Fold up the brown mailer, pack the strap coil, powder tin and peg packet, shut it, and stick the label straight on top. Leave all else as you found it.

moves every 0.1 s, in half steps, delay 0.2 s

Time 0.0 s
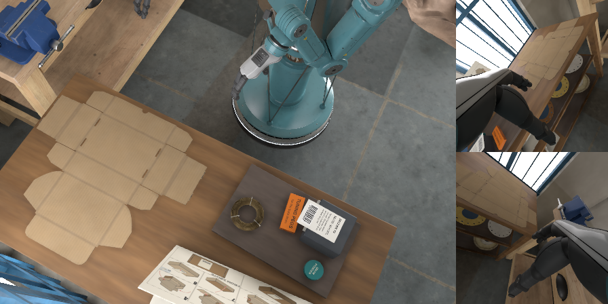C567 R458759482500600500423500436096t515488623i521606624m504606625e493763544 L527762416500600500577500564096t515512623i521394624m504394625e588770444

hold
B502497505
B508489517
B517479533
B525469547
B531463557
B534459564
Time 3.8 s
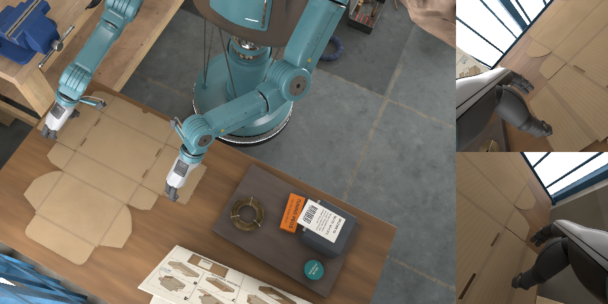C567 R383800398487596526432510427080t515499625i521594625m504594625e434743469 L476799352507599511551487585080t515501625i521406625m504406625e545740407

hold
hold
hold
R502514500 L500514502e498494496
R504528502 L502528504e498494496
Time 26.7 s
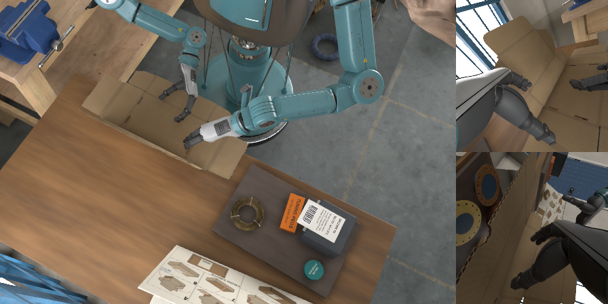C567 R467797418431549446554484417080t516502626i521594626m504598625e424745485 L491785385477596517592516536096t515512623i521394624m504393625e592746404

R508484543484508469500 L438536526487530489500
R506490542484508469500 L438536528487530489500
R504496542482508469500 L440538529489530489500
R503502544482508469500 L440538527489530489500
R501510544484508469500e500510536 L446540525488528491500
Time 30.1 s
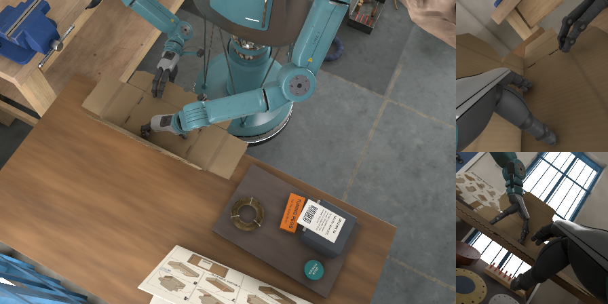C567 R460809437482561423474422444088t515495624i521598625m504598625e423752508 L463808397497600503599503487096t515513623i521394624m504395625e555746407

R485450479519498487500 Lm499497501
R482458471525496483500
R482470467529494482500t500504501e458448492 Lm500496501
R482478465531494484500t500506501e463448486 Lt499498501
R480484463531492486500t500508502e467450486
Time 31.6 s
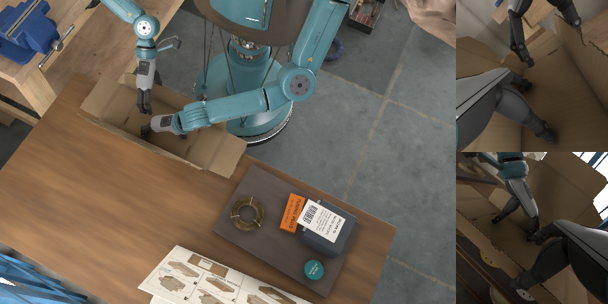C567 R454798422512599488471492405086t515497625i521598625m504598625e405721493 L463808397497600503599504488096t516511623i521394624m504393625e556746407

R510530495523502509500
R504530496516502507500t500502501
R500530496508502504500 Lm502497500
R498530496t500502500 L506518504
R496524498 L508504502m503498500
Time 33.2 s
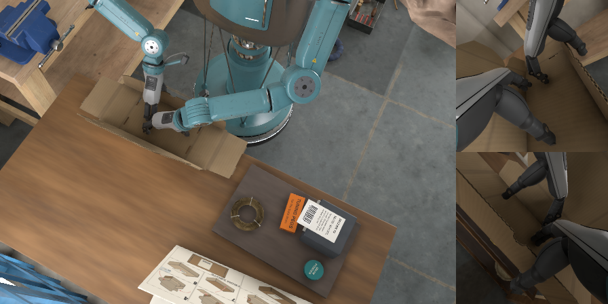C567 R456806422504600507470508405086t515495624i521598625m504596625e410722481 L465802397499600503599501487096t515513623i521394624m504393625e558745405

R496516500512502495500 L536492470510474503500t500485501i500513501m500512500
Rm500510501 L548488469512468505500t500490500i500510500m500512500
L556484467512466505500t500493499i500508499m500512500
Rm500511501 L562480464514464505500i500503500m500505500
L567478458514464505500t500497500i500503500m500504500
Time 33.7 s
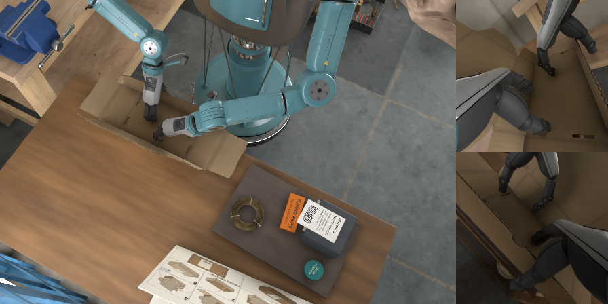C567 R456806421505599510470511405087t515495624i521598625m504596625e410721480 L475799390494599511599505511068t515494625i521411626m505411625e572746403

Rm500512500 L571476454514466505500t500498500i500501500m500501500
L571476448514466505500t500494500i500504500m500502500
Rm500513500 L569480444512466505500t499500500
L557490443512466505500t500497500i500502500m500502500
L543498448514464505500t500503500m500501500
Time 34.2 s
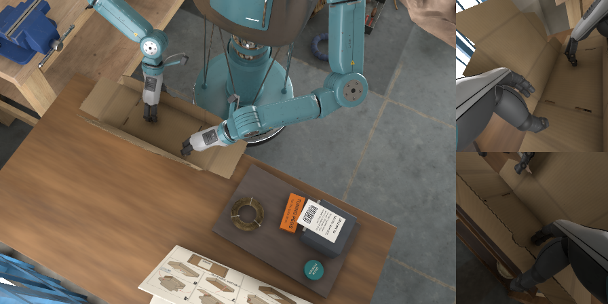C567 R456806421505599510470511405088t515495624i521598625m504598625e410721480 L494792378484597519590507543058t515488624i521415626m505415626e592745403

Rt499501500 L531506456514464503500t500502500
L518512463512466503500
Rm501510500 L510516473512466505500
L503518480514464505500
L497520486514464505500
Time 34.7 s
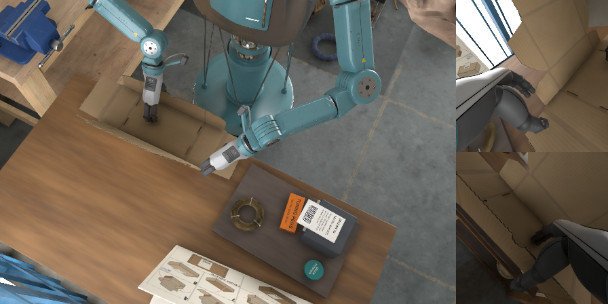C567 R456806421505599509470511405088t515495624i521598625m504599625e410721480 L502793368472593523571503571059t515490624i521416626m505416626e597746406

L490522491512466503500
L488522495512466503500
L484524501512464505500
L478524507512464505500e474528527
Rt500501500 L469526514512466505500e468528528
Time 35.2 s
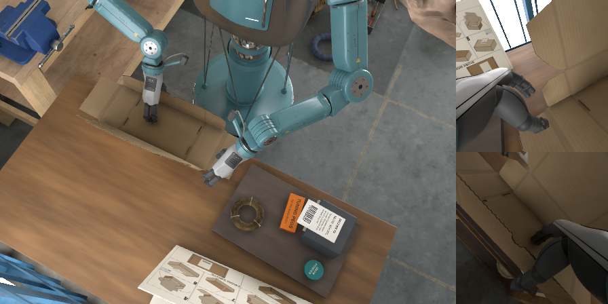C567 R456806421505599510470511405088t515495624i521598625m504599625e410721480 L499799366461589523544496590059t515490624i521416626m505416626e593753411

L465524516510474503500
L467520516506484502500
Rt500501501 L471514522502492500500
L472508534
L483498547500500500500
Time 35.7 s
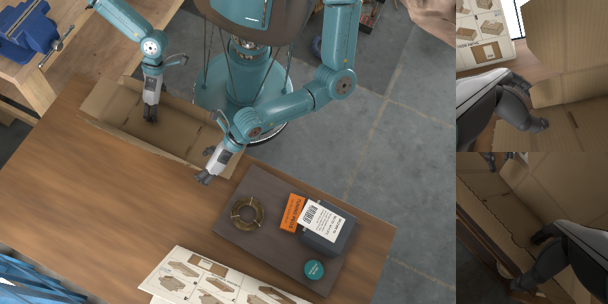C567 R456806421505599510470511405089t515495624i521598625m504599625e410721480 L491804371454586521525490596059t515490624i521416626m505416626e585759418

L505486556
L510480563
Rt501502500m500508501 L496480566
L475482559
L453488547i501503500
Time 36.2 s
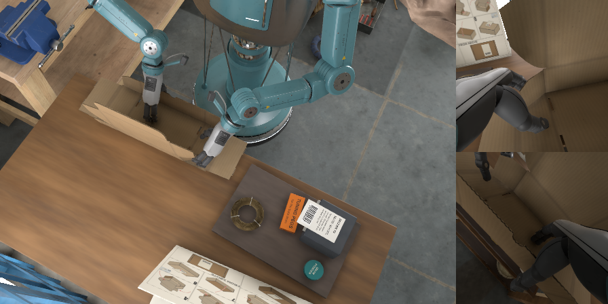C567 R456806421505599510470511405089t515495625i521598625m504600625e410721480 L490800386453586520524490597061t515490624i521413626m505416626e587763425

L440498531i501504500e450506505
Rm500507500 L437506514
R496520502508500496500 L444510501
L454510493
Rt499500500 L468510492i500500499
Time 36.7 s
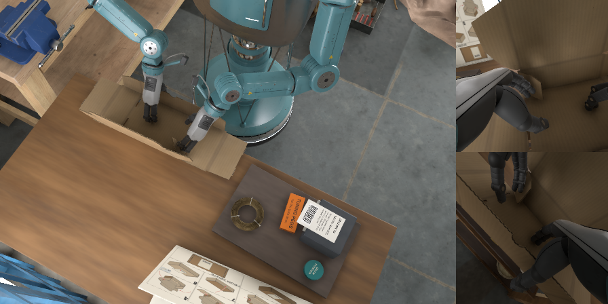C567 R456806421505599509470511405088t516496624i521598625m504599625e410721480 L476799393454586521524490596059t515490624i521418626m505416626e574765427

Rm500507501 L484506493i500499499
hold
Li500498500
Rm500506501 Li500498501
Li500497501
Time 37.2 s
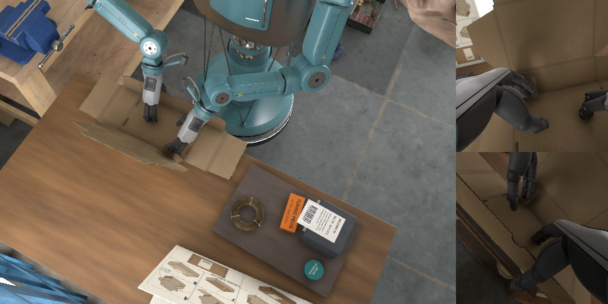C567 R456806421505599509470511405088t515495624i521598625m504599625e410721480 L472800392454586521525490596059t515490624i521418625m505416626e570764427

hold
L500504496
hold
hold
L498502498
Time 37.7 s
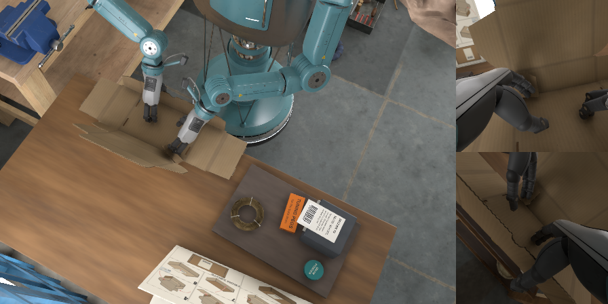C567 R456806421505599509470511405088t515495624i521598625m504599625e410721480 L472800392453586521525490596060t515490624i521416626m505416626e571764427

Li499499500
Rm501506500 L500500498
L514490501
L530478502
R498518504m501505501 L542460502
L546446501
L548434503500500500500i501500500
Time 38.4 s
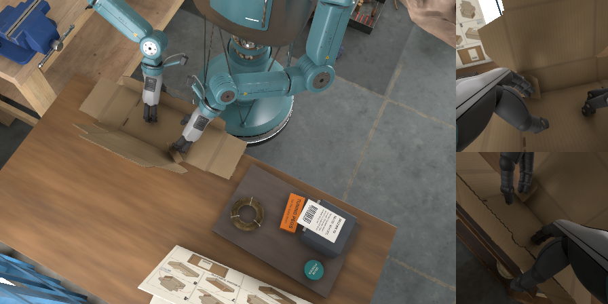C567 R456806421505599510470511405088t515495624i521598625m504599625e410721480 L478795393453586520524490597060t515490624i520415626m505416626e576764427

L550432509496500500500i501501500e543492486
L560456534486500501500e562500510
L571484562476500503500e582508543
L576502579472500504500e592510565
L573510580470500504500e596502574
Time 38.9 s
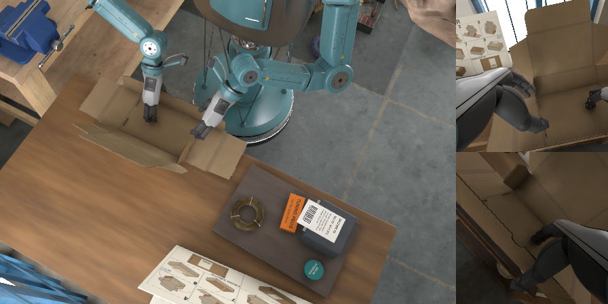C567 R456806421505599510470511405088t515495624i521598625m504599625e410721480 L494782400452587511524501597060t515490624i521416626m505416626e592764429

Rm500504501 L566526574472500502500e590494577
Rm500504502 L554544563478500503500e578486573
L534568542488500501500e551488553
L513584519e522496531
Rm500504501 L496582496e499502512
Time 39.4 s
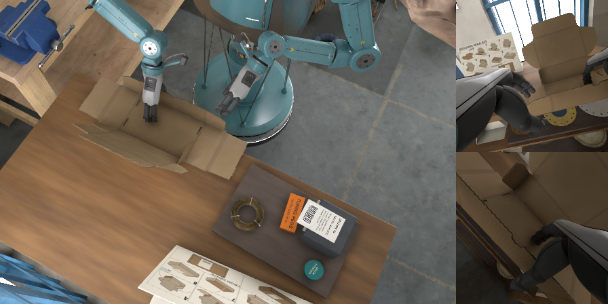C567 R456805421505599510470511405088t515495624i521598625m504599626e410721480 L509791417450586492523523595060t515490624i521416626m505416626e613763448

L487566479500502500500e486506499
L474536458e473510480
L463512446e462512466
L449502451m499499500e448514467
Rm501503501 L438500466e437516476
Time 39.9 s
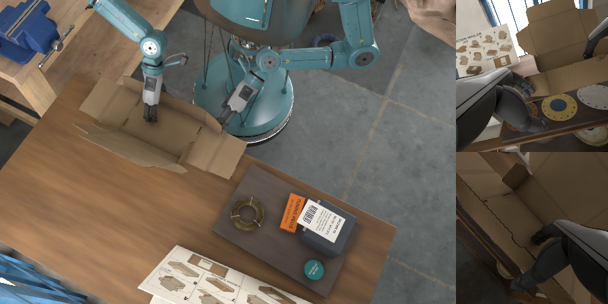C567 R456805421505599509470511405089t515495624i521598625m504600626e410721480 L505805410449586492524523594059t515490624i521417626m505416625e608765446

Rm501502501 L430500492500500498500i500497500e432518490
L431500512500502498500
Rm501501501 L444498531498502498500
L457498544496504498500
L471500542
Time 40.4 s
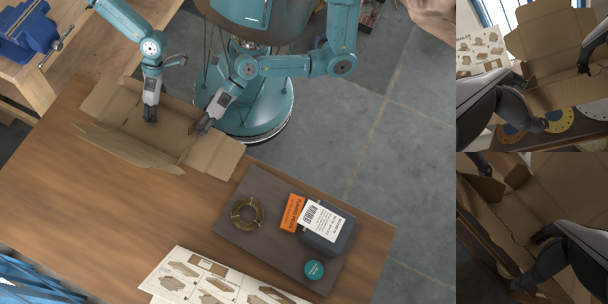C567 R456805421505599510470511405089t515495624i521598625m504600625e410721480 L488804409451587492525523594060t515490624i521415626m504416625e592769444

Rt500501501m501500501 L482500537498502498500
L493500522
Li500501500
Rm501499501
Li500502500
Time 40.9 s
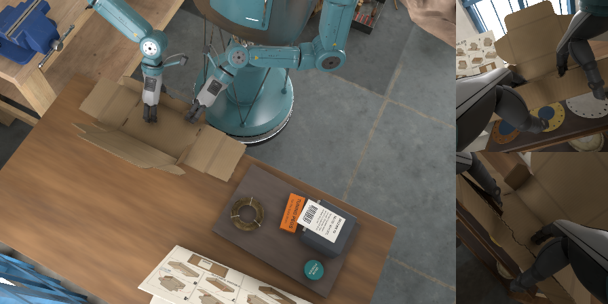C567 R456805421505599510470511405090t515494625i521598625m504600625e410721480 L484804417452587491527525593061t515490624i521414625m504416625e588770449

R498518504508500496500m501498501 L500500496t500503500i500499500m500497500
R498516502514500493500t500503500 L503496480t500509500i500492500m500491500
R496514502521500489500 L508488462502502500500t500514500i500487500m500486500e512494467
Rm501498501 L517474453504502502500t501515500i501480498m500484500e519490457
Rt500501499m501498501 L523460453504500502500t501513498i500485497m500487499e524488459
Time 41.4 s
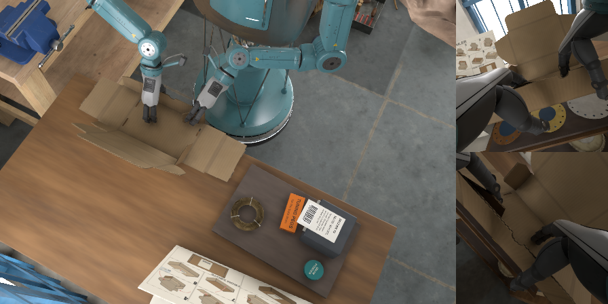C567 R456805421508599514471516406088t515496625i521598625m504600625e410719479 L485803413451587491528524593078t515499625i521406626m504407626e589770446

L526444463502498502500i500494499e524488467
L528434474502498502500t500504499e524488473
Rm500498502 L521446485500498502500i500502501e517492483
Rt499500500 L515468491
L510498493496496500500
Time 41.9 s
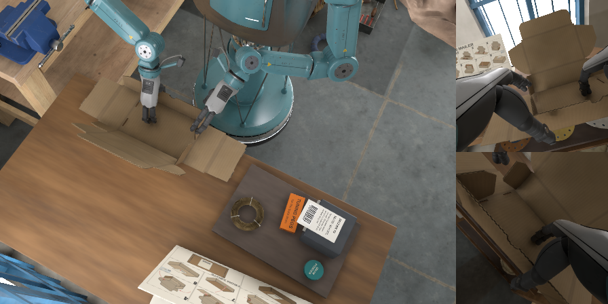C567 R456805420508598515471517406087t516496624i521598625m504599624e410719479 L492788405449586492526524594096t515513623i521393624m504394625e595767438

Rt499500501 L511524489492492502500
R500518508t499500501m500498502 L521550485486484503500
L533564480478480503500
L543564478474478502500e519504549
L551556477474476502500e518502543
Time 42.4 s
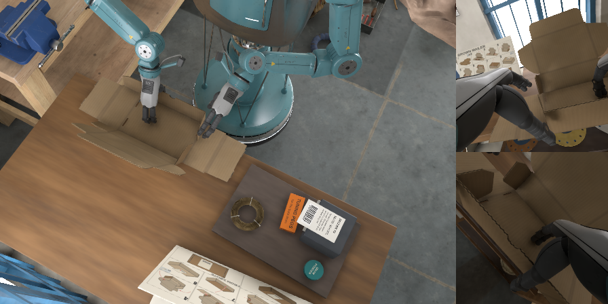C567 R456805421508598515471517406089t515494624i521598625m504599625e410719479 L497796401450584478516534593096t515512623i521394624m504394625e598768445

Rm500497502 L560548473474474502500e516500537
L564542472472474502500e512500529
Rt500503501 L562542470474476502500
L556542471476480501500
L539528476482486501500
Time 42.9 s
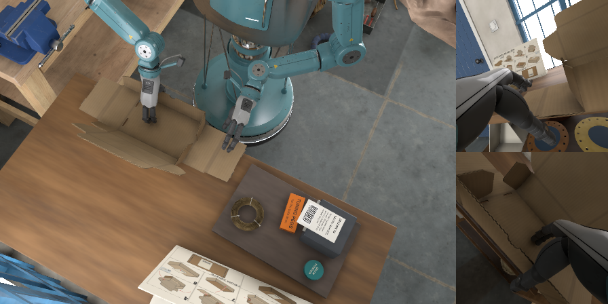C567 R456805420509598515471517406089t515494624i521598625m504599625e410719479 L514809393456573448495556583096t515512623i521394624m504394625e602768453

L521516481490490501500
L502506474496494500500
Rt501503500 L486500463
Rm500497501 L484482461502502502500
L490464465506506506500
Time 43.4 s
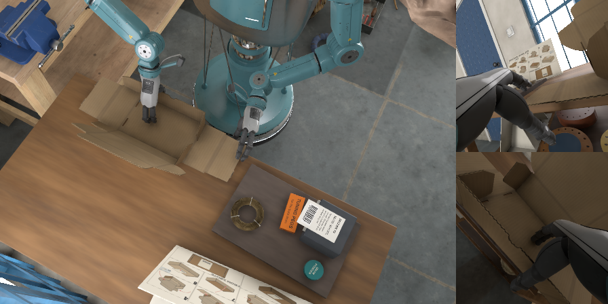C567 R456805420509598515471517406088t515496625i521598625m504599626e410719479 L518812385461568438488563576096t515512623i521394624m504394625e599769452

Rt500501500m500497501 L497448476507510510500
L501438484509512513500
L489438487515518513500e538480468
Rt499500500 L471442486521524513500t500498501e529480454
L461446484523526513500e519480445
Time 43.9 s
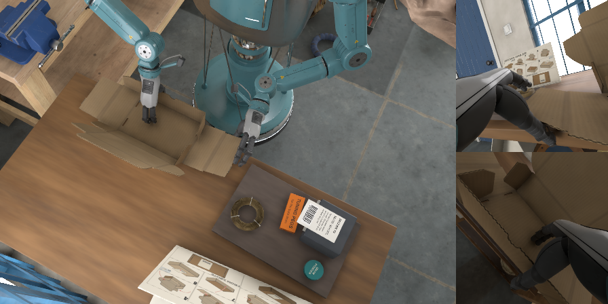C567 R456805420508598515471517406087t516497624i521598625m504599625e410719479 L516799380449568448490555583096t515514622i521394624m504394625e607765446

L459452482521526511500e510478438
Rt499500500m501495502 L451464473520524507500t501497501e494476432
L446478461518522503500e478478425
Rt499500500m501493502 L445486453514520501500t502498501e470476422
L445492453514520499500
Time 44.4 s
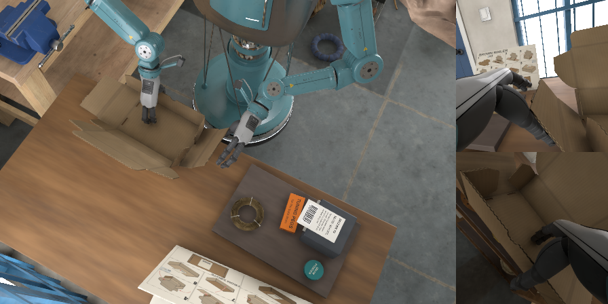C567 R456805420508598515471517406089t516496624i521598625m504601625e410719479 L504788374434571475506539592096t515512623i521394624m504394625e607759429

L445490451514520499500
Rm501492501 L443490453514520499500
L438492460518520499500t502500500
L438494470522518501500
L445496483522516501500
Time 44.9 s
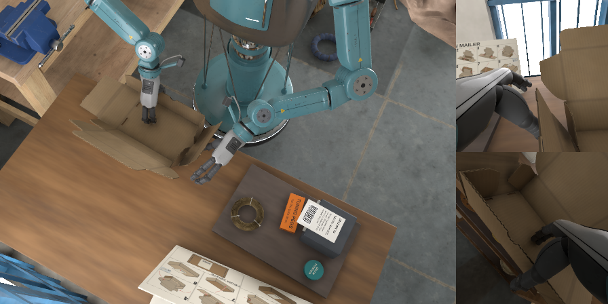C567 R455805420508599515471517406089t516495624i521598625m504600625e410719479 L488785363432573498525526593096t514511623i521394624m504394625e596750409

Rt498501500m501492501 L456498495518512501500t502500500
Rm501492502 L476498499510506501500
Lt503500500
R501518510t499502501 L498500502502500500500
hold
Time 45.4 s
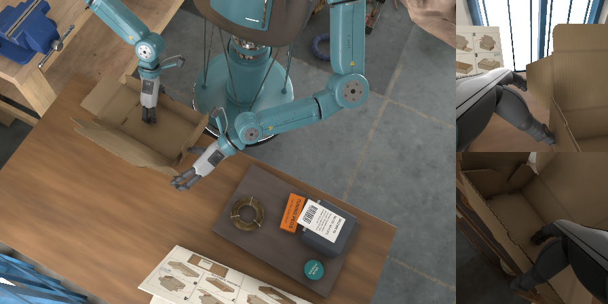C567 R455805420508598515471517406089t515495624i521598625m504599625e410719479 L479784361431572513533515593096t515512623i521394624m504394625e589744401

hold
hold
Li501501500
Rt500503500
hold
L498502500
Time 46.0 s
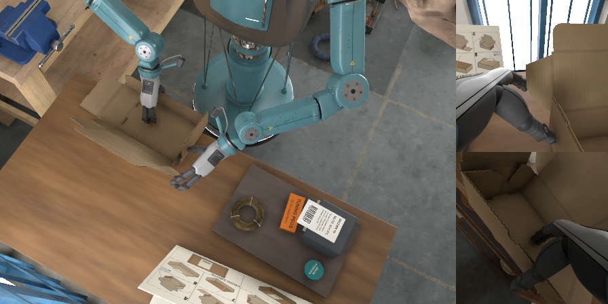C567 R455805420508598515471517406088t515495624i521598625m504599625e410719479 L479784361431571513533515593096t516512623i521395624m504394625e589744401

R501518510512500495500 L500500508498498502500
R500516508516500493500 L501496522494494504500
R500516508519500489500 L502494536490492507500t501501499e514538539
R500514508519502489500 L503492544487488509500t501500499
R502516508517502491500 L503492546487482509500
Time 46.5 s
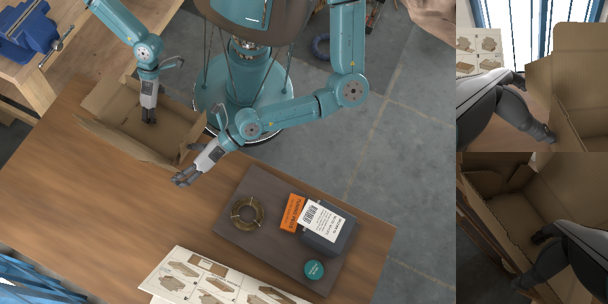C567 R455804420511597520471522407087t515496624i521598625m504598625e410717478 L480783365429570508530520594096t516511623i521394624m504394625e590748405

R502518508512500493500t500500501 L503494546489476509500t501500500
R501518510 L503498546489470509500t500498500i501501500
L505504550487468509500t502500500i501503501
Rt500505501m501496501 L505510548487470509500t505503499i501505501e480550599
Rt500506501m501497501 L503518544487474509500t506505499i501505501e479538589
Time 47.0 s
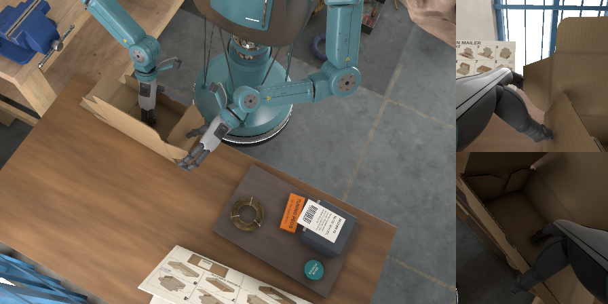C567 R455804420513596523472526408090t514491624i521598625m504595625e410716477 L482782375424563484505531595094t513503624i521395624m504394625e590764427

Rt501506501m501498501 L502522536488478507500i501506502
Rt501506501m501499501 L498526530490484503500i501506502
Rm501500501 L497526522492490502500i501507502
Rm501501502 Li500508502
Rm501502502 L498512506t497507499
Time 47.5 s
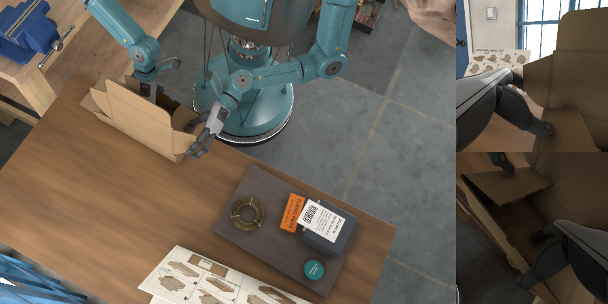C567 R455804420514596524472527408086t514496624i521598625m504595625e410716477 L483785382425556465487540591089t521501624i521401625m504394625e585770444

Rt501503501 Lt496506499i500505501
Rm501503501 Lt495505499i500504501
Rm501504501 Lt494505499
Rm501505501 Lt493504499
Rt502502500 Lt493504499
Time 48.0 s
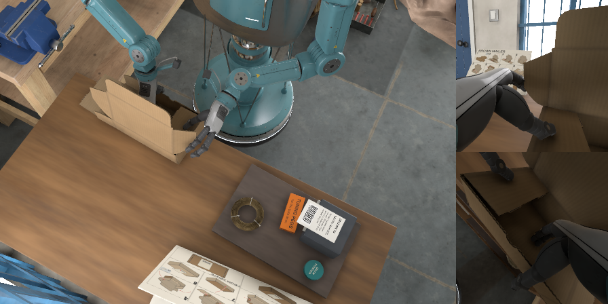C567 R455804420514596524472527408085t515496625i521598625m504595625e410716477 L483785383425555464486540590088t521503624i521406627m504394625e585770445

Rm501506501 L498508500t493504499
Li500501500
R502510506m501507501 Lt494504499
R504494508t500501500m501508501e498486494
R502470506 Li499500500
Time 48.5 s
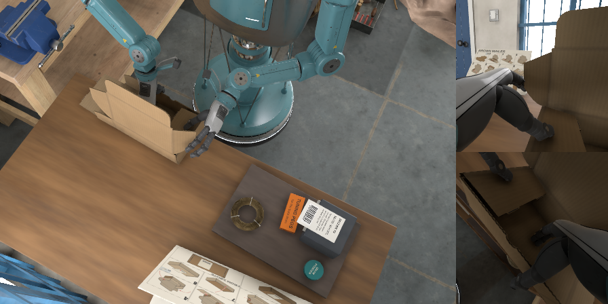C567 R455803421514596524472527408085t516497625i521598625m504597625e410716477 L483785383425555464486540590088t518503623i521406627m504394625e585770445

R500442500t499499500m500502500
R498422496t499498500m499497499
R499416490500502498500t499498500m499496499 Li501500500
R503428480494508496500e494462504
R514458467484514491500e500486498
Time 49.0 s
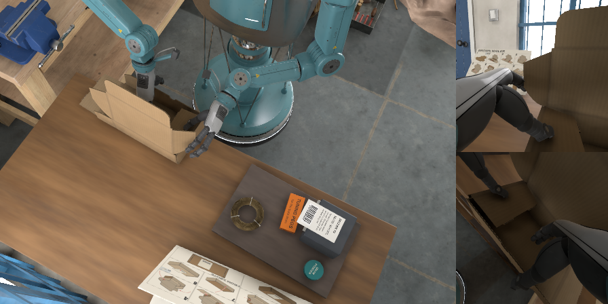C567 R456787420515595526472529409088t516496625i521598625m504600625e407706479 L483785383425556464486540591090t517504623i520405626m504394625e585770445

R523484457477518487500
R527502457477520487500
R526508459475522487500
R528510460475522487500
R526510459475520487500
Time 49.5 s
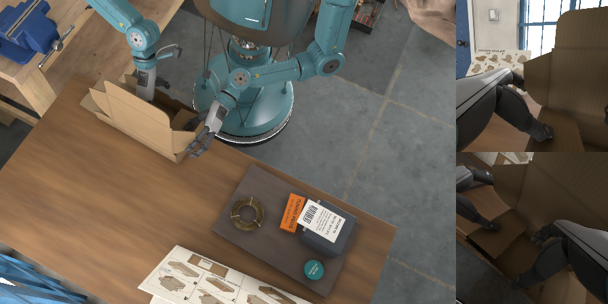C567 R462782409528596504459516410088t515495625i521598625m504599625e408710478 L483785383425556464486540591090t517504623i521404626m504394625e585770445

R527510457475520489500 Li501502500
R524514463477518489500
R517522475482514491500e518538495 Li500502501
R511528485490508495500 L506502498
R504528494496504498500 L514492493
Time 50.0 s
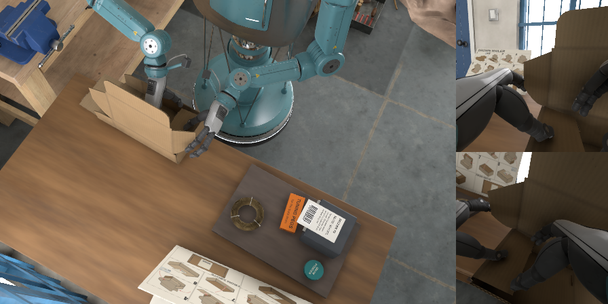C567 R469786399537591479445503416088t515495625i521598625m504599625e412721476 L483785383425556464486540591090t517504623i521405626m504394625e585770445

R502522498 L531486486
R500512500 L545484481t498502500
L549492481502504496500t501504501i500499500
L543504482509512490500t502505501i500491498
L531514490513520487500i500489498
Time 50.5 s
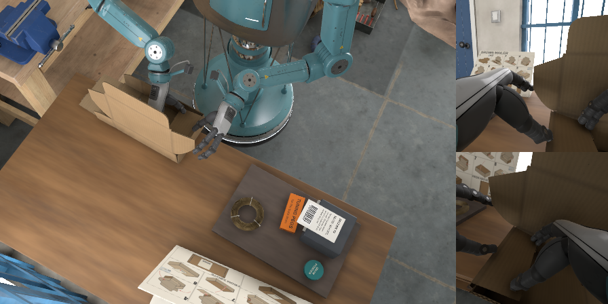C567 R469790398537590477444502417088t515495625i521598625m504598625e414725476 L492782379426557465488540591094t513509623i521406627m504394625e593768442

L514516497515524487500i500491498
R500502500500500500500 L504518500517524485500
L502520500517524483500
Rm500500501 L502520500519526483500e520454427
L502520500519526485500e516450427
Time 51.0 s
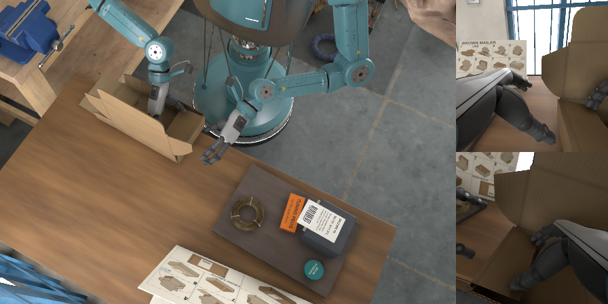C567 R469790398537590476444502417088t515495625i521598625m504598625e414725476 L496787379429570489512527596096t515512623i521395624m504394625e603760427

L502520500519526485500
L502522500519526483500
L500522502519526485500
Rm500501500 L496526504519524487500
L485532509518520493500
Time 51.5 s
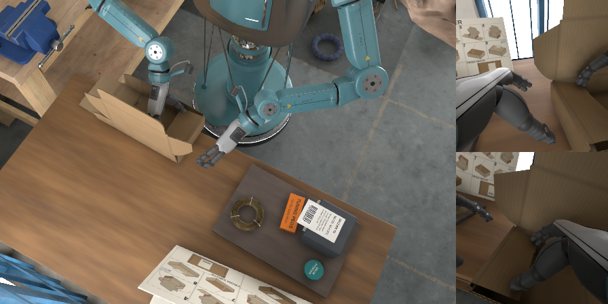C567 R469790398537590476444502417088t515495625i521598625m504598626e414725476 L497793381441579518538507592096t515512623i521395624m504394625e605747410

L473540516516512503500
Rm500501499 L465538522512506509500
L467524522506502506500
L477512515502500504500
L490504507
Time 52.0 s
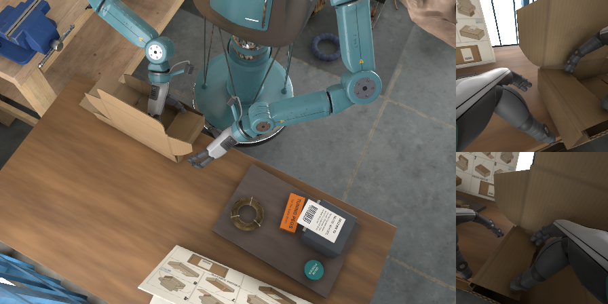C567 R469790398537590477444502417088t515495625i521598625m504598625e414725476 L490802386443575534547497588096t515512623i521395624m504394625e598747406

hold
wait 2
Rm499501501
hold
hold
L500498500
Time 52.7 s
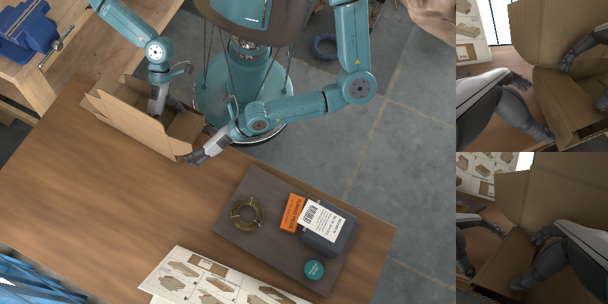C567 R469790398537590476444502417088t515495625i521598625m504598625e414725476 L488802386442574533547497588096t515512623i521395624m504394625e597748407

hold
hold
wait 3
Rm500500499
hold
hold
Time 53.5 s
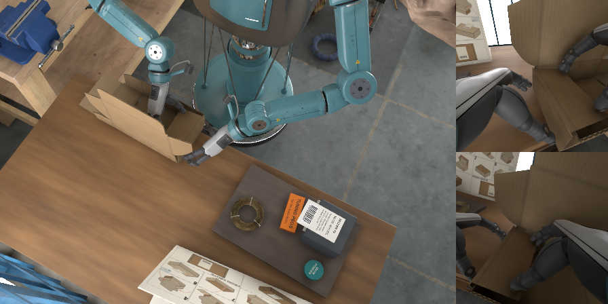C567 R469790398537590476444502417088t515495625i521598625m504598625e414725476 L488802387442574533547497588096t515512623i521395624m504394625e597748407

hold
hold
Rm500500501
hold
hold
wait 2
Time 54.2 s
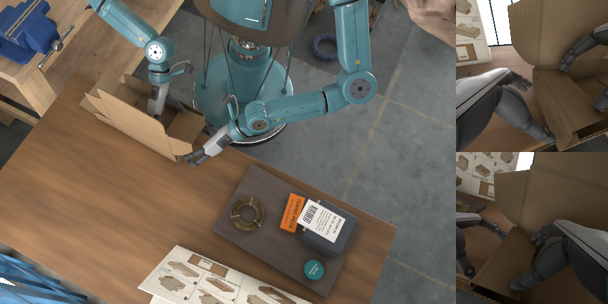C567 R469790398537590476444502417088t515495625i521598625m504598625e414725476 L488802386442574533547497588096t515512623i521395624m504394625e597748407

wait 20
Rm499500500
hold
hold
hold
hold
hold
Rm500500499
hold
hold
hold
Rm500500501
hold
hold
hold
